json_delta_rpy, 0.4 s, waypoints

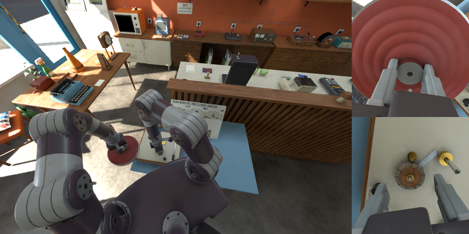R 327 -85 117, 0 -1 -100, 98 -20 0, 68. L 419 125 192, 1 0 -100, 0 -100 0, 38. Base. Camera 7 -36 925, 51 -29 -81, -49 -87 0

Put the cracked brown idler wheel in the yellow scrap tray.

{"right": {"position": {"x": -1.2, "y": 0.3, "z": -37.4}, "rotation": {"roll": 0.0, "pitch": 0.1, "yaw": 0.1}}, "left": {"position": {"x": 0.3, "y": 0.1, "z": 1.7}, "grip": 0.29}}
